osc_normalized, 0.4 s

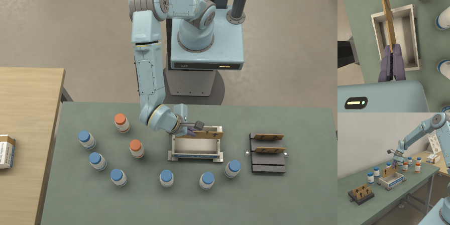R 565 -18 139, 0 63 -78, 100 0 0, 2. Camera 941 -65 1194, -39 -3 -92, -4 100 -2

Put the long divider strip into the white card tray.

[-0.007, -0.032, -0.056, 0.000, 0.000, 0.000, 1.00]
